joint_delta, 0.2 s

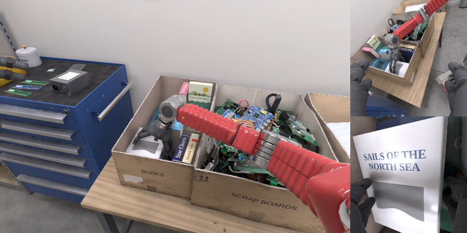R joints 46 38 -44 81 -121 73 -17, 622 -256 110, 29 27 -92, -68 -62 -39, 122, tips 19 -69 147, 18 69 147, -18 69 147, -18 -69 147. L joints 74 28 -36 84 -70 94 -154, 530 62 502, -15 -81 -57, -88 38 -30, 126, tips 18 74 147, 18 -74 147, -18 -74 147, -18 74 147. Torso joints 450. Camera 103 -46 688, 68 -42 -60, -53 -85 0

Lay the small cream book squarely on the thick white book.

R519496494498501528508504t500497500i500503500m500503500r500497500
